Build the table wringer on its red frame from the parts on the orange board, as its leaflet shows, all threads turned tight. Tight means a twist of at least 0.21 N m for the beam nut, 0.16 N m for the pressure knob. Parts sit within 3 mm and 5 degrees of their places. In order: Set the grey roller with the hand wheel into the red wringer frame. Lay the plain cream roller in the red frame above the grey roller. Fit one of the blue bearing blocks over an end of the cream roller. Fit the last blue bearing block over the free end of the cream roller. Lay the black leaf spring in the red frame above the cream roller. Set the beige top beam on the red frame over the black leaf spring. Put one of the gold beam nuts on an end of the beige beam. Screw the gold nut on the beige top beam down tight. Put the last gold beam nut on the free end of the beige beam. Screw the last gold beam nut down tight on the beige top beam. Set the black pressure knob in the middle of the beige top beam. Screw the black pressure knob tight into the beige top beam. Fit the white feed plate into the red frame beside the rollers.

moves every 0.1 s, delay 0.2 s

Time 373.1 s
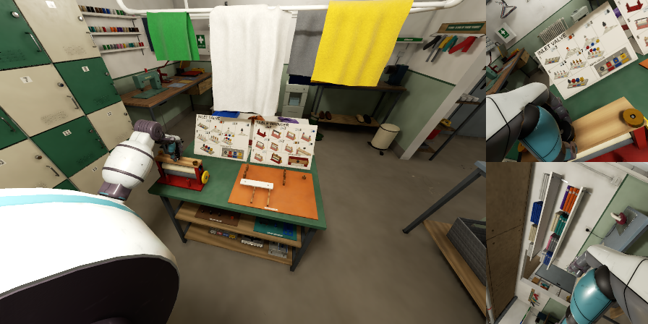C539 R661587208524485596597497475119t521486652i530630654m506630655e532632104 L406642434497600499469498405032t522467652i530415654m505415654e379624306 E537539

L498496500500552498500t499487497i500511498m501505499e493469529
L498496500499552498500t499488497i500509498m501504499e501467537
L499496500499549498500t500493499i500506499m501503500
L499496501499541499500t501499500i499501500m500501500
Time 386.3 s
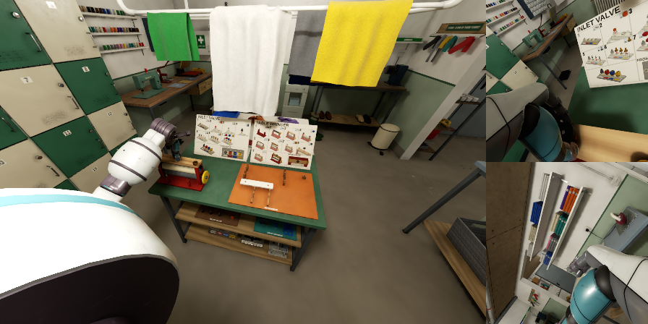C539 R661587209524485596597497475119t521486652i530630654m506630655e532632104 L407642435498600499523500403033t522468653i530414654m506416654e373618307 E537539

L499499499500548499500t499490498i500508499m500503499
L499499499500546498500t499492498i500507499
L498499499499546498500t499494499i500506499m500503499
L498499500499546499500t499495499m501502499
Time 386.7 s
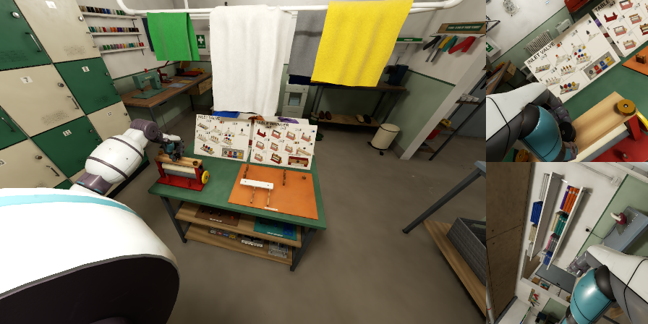C539 R661587209524485596597497475119t521486652i530630654m506630655e532632104 L406642434497600500463499407034t522468653i530414655m505415654e366611305 E537539

L498499500499547499500t499496499i499505499
L499499500499548499500t499496499i499504499
L499499500499544500500t500498500i500502500m500501500
L498499500499536500500t500499500i501500500m499500500
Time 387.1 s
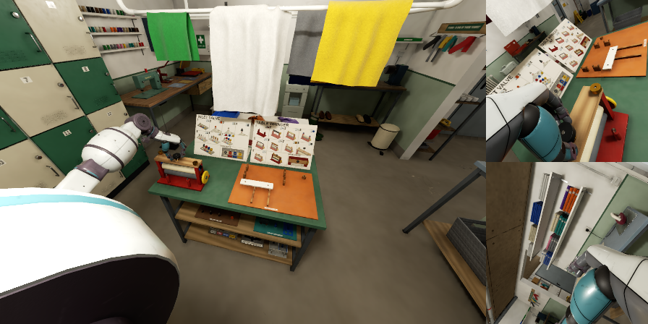C539 R661587209525485596597497475119t521486652i530630654m506630655e532633104 L406642434498600501413499450035t521469653i530414655m506415654e365602313 E537539

L499498500499517500500t501500500i501499500m499499500
L500499500499493500500i500499500
L500499499499477500500t500501500i500499500m500499500
L500499498500471500500t500501500i500498500m500498500
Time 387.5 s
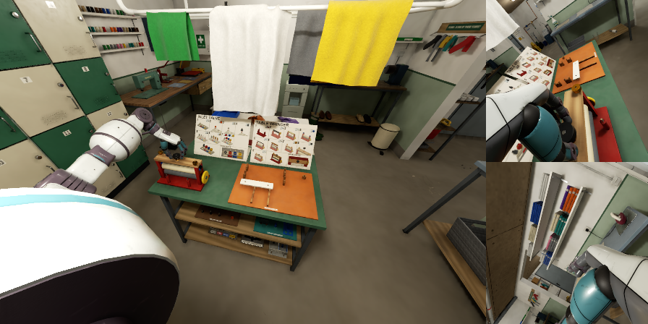C539 R661587209525485596597497475119t521486652i530630654m506630655e532633104 L405641434499600501401499485037t522470654i531413655m505414654e370594325 E537539

L500499499501478499500t500505500i500495500m500495500
L500500500501489499500t500504500
Li500498500m501496500
L500500501i499501500m501499500
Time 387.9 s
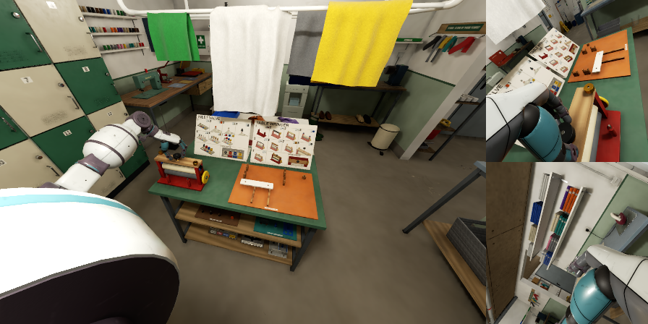C539 R661587209524485596597497475119t521486652i530630654m506630655e532632105 L406641434499600500412499453045t522474654i531408655m505410654e366599317 E537539

Lm501501500
L500500500500493500500
L500500500500482500500m500501500
L501501500500471500500
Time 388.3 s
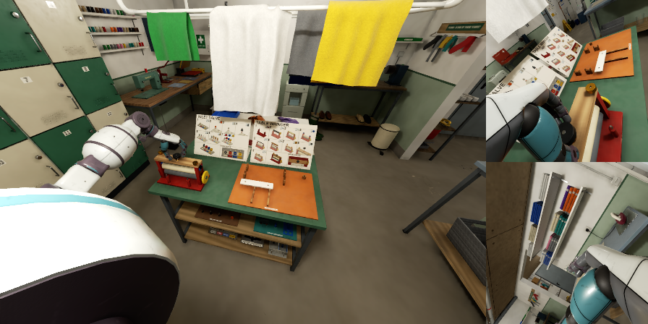C539 R661587209525485596597497475119t521486652i530630654m506630655e532633104 L406641434499600500412499452045t522474653i530409655m506409654e366599316 E537539

L501500500501463500500
L501500500501458500500
L501500500501457500500e500517482
L501500501501457501500
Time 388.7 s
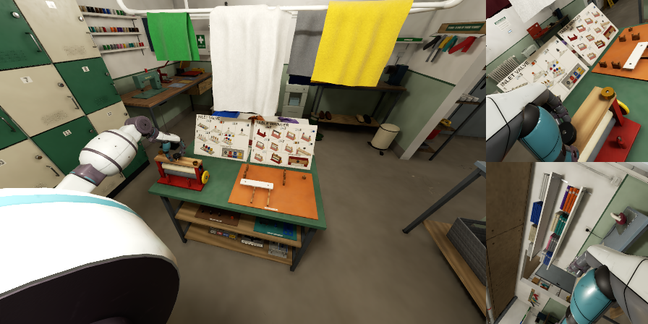C539 R661587209525485596597497475119t521486652i530630654m506630655e532633104 L406641434499600499441499419045t522475653i530409655m506409654e364603309 E537539

L502500501501455501500
L502500501501453501500
L501500502501451501500t500497500i500504500m500502500
L500500502501448501500t500494500i500507500m500505500
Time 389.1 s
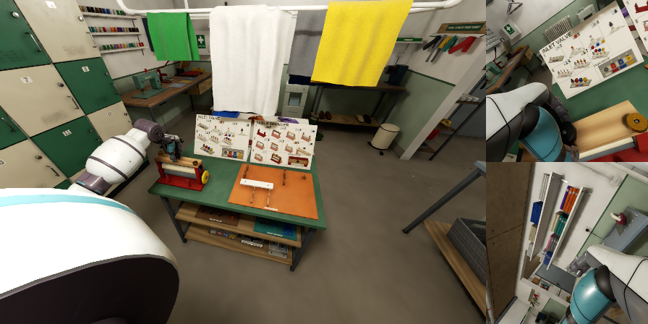C539 R661587209525485596597497475119t521486652i530630654m506630655e532633104 L406641435500600499501499400045t522475653i530409655m506409654e365610304 E537539

L501501502501447501500
L501501501500456502500m500505500
L501500501499471502500t501491498i500507498m500501499
L500500500499495502500t502483495i499512496m500503498
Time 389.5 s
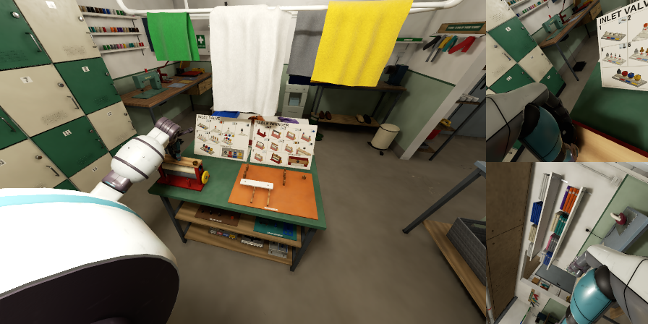C539 R661587209525485596597497475119t521486652i530630654m506630655e532633105 L406641435501600501568500426037t521471654i530414655m506414654e375616312 E537539

L500500499499519501500t502483496
L499499498499539501500t502491498i500506499m500501500
L499499498500551500500t501490498i500508498
L499499499500553500500t500487497i500510498m500502500
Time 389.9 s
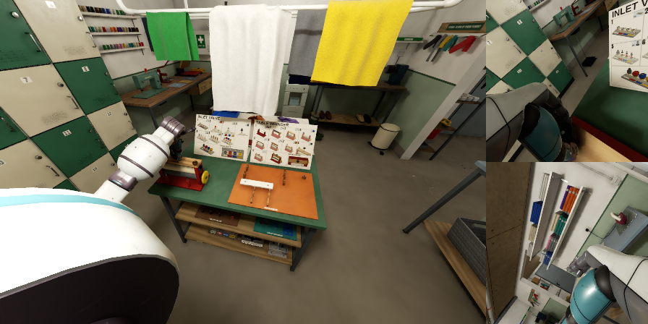C539 R661587208524485596597497475119t521486652i530630654m506630655e532632104 L406641435499600499558500419034t522469653i530415654m506415653e375616312 E537539

L499499499500551499500t500486497i499511497m500503499
L499499499500548499500
L498499499500546499500t500486497i500512497m501504499
L498498499500545499500
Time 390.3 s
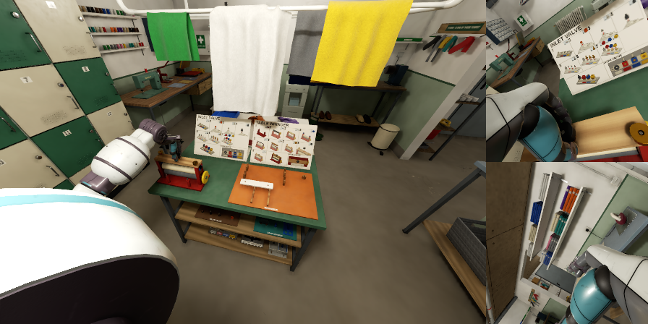C539 R661587209524485596597497475119t521486652i530630654m506630655e532632104 L406642434498600500489499401033t523468653i530415654m505415654e364609304 E537539

L498498499499544499500t499487497i500511498
L498499500499544499500t500488497m500503499
L498498500499545499500t500489498i499510498
L498499500499547499500t500490498
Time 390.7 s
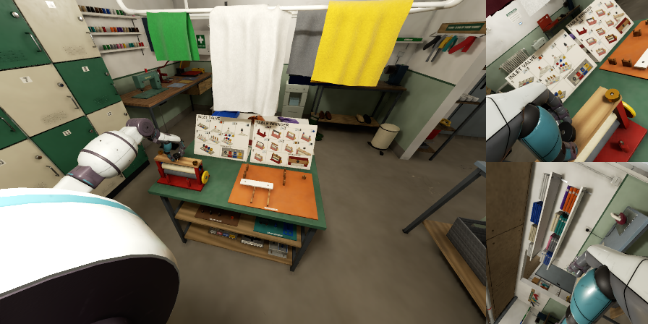C539 R661587209524485596597497475119t521486652i530630654m506630655e532632104 L406642434497600500438499421033t522468653i531415655m506415654e362603307 E537539

L499499500499545499500t500494499i500506499m500502500e512471539
L499498500499538500500t500498500i500502500m500501500
L498498500499525500500t500500499i500499500m500499500
L499498500499502500500t500500499i500499500
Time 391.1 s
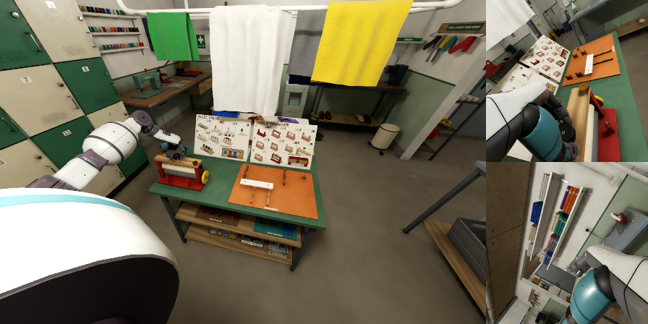C539 R661587209525485596597497475119t521486652i530630654m506630655e532632104 L406642434499600501404499474034t522469653i530415655m506415654e365594319 E537539

L500499500499481500500t500501500i500499500m500499500
L500499499500465500500i500499500m500498500e490526469
L500499499501456500500t500503500i500496500m500496500
L500500500501453500500t500503500
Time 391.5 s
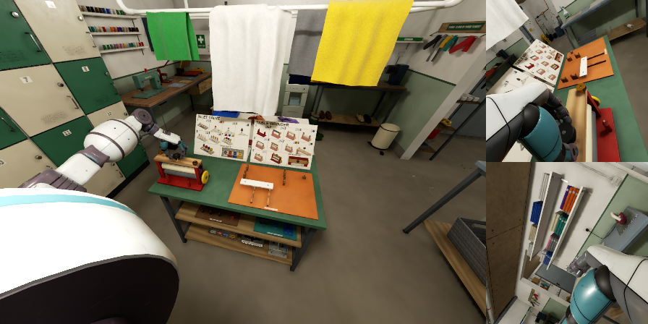C539 R661587208524485596597497475119t521486652i530630654m506630655e532632104 L405641434498600500405498469038t522471653i531413655m506413654e366591322 E537539

L501499501501455500500m501497500e492520469
L502500501502456500500m500499500
L501500501502456500500t500501500
L501500501502456500500
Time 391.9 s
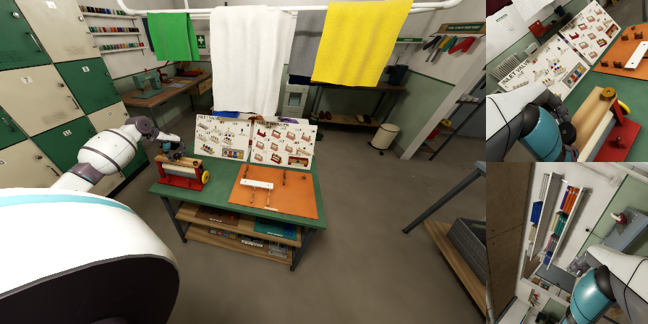C539 R661587209525485596597497475119t521486652i530630654m506630655e532632105 L406641434499600499443498418044t522473653i531409655m506409654e362601309 E537539

L501500501501456500500
L501501501501454501500
L501500502501452501500t500498500i499504499m500502500
L501501502501448501500t500496500i499507499m500504500
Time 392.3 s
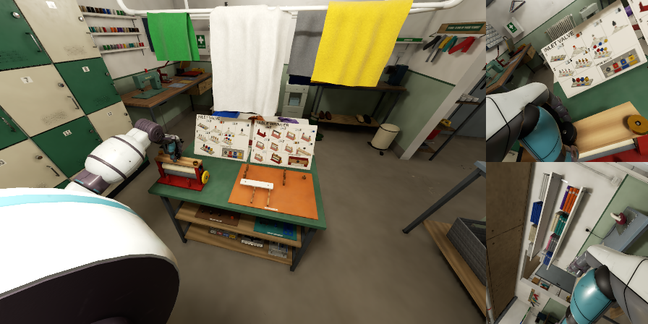C539 R661587209525485596597497475119t521486652i530630654m506630655e532633105 L406641435500600499512499401045t522474653i531409655m506409654e365609305 E537539

L501500502501448501500m500504500
L501500501500457502500t500496500i500504500m500504500
L501500501499473502500t500493499i500503500m500501500
L500500500499498502500t502481495i500511497m500504498
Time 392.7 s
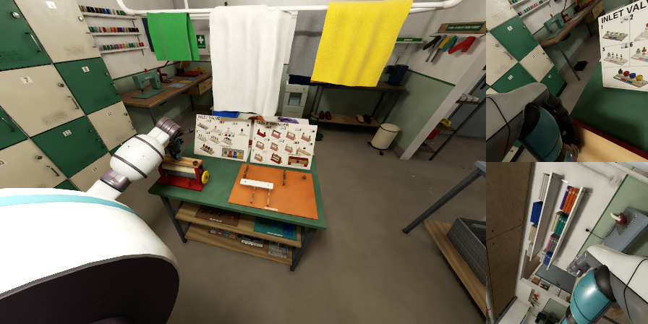C539 R661587209525485596597497475119t521486652i530630654m506630655e532633105 L406641435500600501573500431038t521472653i530414654m506413654e376615315 E537539

L500500499499521501500t504471491i500518494m500507497
L499500498499540501500t503477494i500514496m500506498
L499500498500551500500t502477494i499516496m501507499
L499499499500554500500t501478494i499515496m501506499
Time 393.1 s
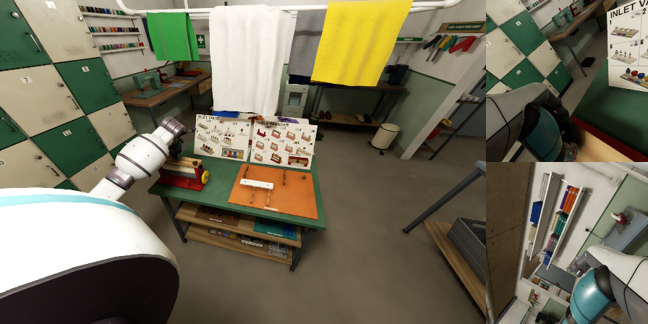C539 R661587209524485596597497475119t521486652i530630654m506630655e532632104 L407642435498600499557500418032t522468652i531416654m505415653e373613312 E537539

L498499499500551499500t501480495
L498499499500547499500t500483496i499513497m500505499
L498499499500544499500t500484497i499512498m500504499
L498499499500543499500t499487497i499510498
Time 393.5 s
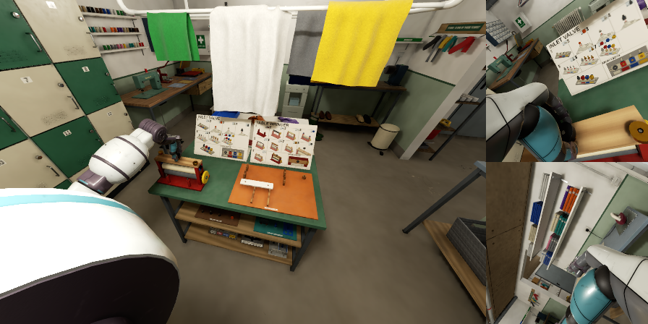C539 R661587209524485596597497475119t521486652i530630654m506630655e532632104 L407642435498600500496500400032t523468653i530415654m506415654e364608305 E537539

L498499500499543499500t499488497i500510498m500503499
L498499500499543499500t499491498i500509498m501502499
L498500500499543499500t498493498i500507498
L498500500499545499500t498494498
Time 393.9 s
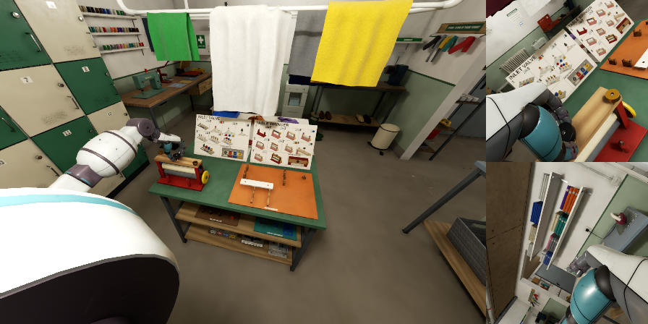C539 R661587209524485596597497475119t521486652i530630654m506630655e532632104 L406642434497600500439499421033t523468653i530415655m505415654e360601307 E537539

L499499500498546500500t499496499i500504499m500501500e513471540
L499499500499540500500t501498500i500501500
L498498501499527500500t501499500i500499500m500499500e512480528
L499498500499504500500t501500500i500499500m500499500
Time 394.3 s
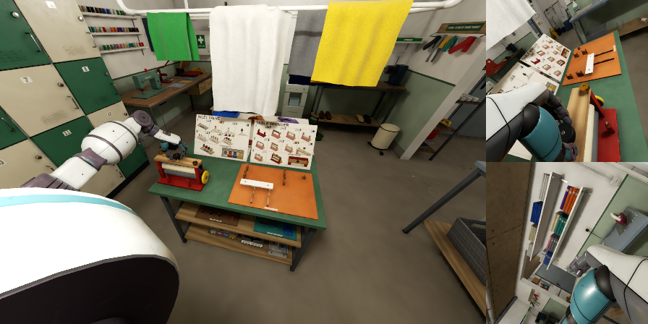C539 R661587208525485596597497475119t521486652i530630654m506630655e532632104 L406641434498600501404498473035t521469653i530415654m506414654e364592319 E537539

L500498500499483500500i500499500m500499500
L500500498500473500500t500501500i500499500m500498500
L500499499501474499500t500503500i500497500m500496500e486509476
L500499500501484499500t500504500i500496500m500496500
